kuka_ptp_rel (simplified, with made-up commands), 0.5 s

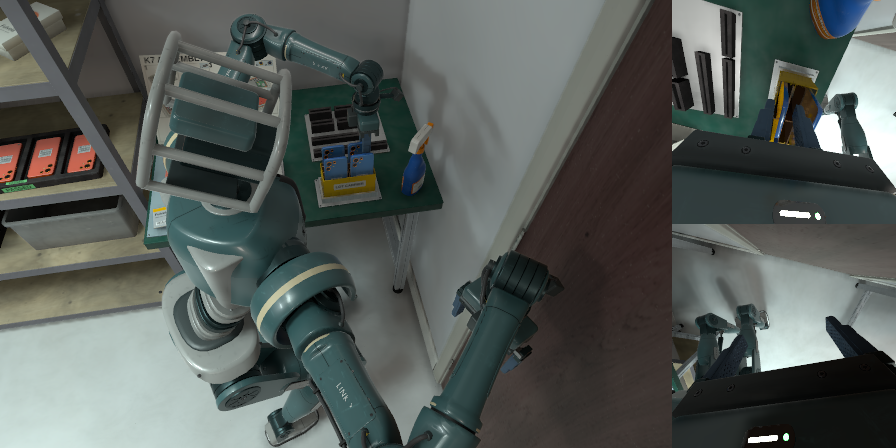R joints 39 108 -14 120 -64 104 -155, 277 -419 994, 0 0 -100, 0 -100 0, 110. L joints 113 40 -109 104 -74 83 36, 446 168 887, 0 0 -100, -41 -91 0, 27. Torso joints 261. Base. Camera -73 -538 1739, 30 50 -81, 84 -54 -3

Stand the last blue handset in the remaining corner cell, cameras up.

R: PTP_REL {A1 -0.10, A2 -0.06, A3 0.06, A4 0.01, A5 -0.05, A6 -0.01, A7 0.04}
L: PTP_REL {A1 8.03, A2 -0.64, A3 5.29, A4 -0.84, A5 8.27, A6 8.20, A7 1.30}
L: GRIP(59.5)
